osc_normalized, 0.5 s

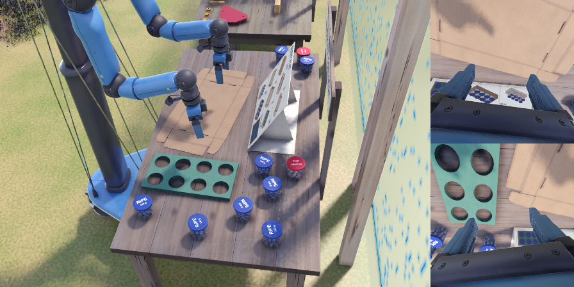R 441 -305 185, 12 1 -99, -14 99 -1, 94. L 505 25 186, 1 0 -100, 17 99 1, 94. Base. Camera 682 -1499 1304, -11 70 -71, 99 9 -7

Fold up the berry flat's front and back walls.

[0.121, 0.392, -0.101, -0.024, 0.045, 0.427, -1.00, -0.250, 0.043, -0.106, 0.014, -0.001, -0.551, -1.00, 0.001, 0.001, -0.001]
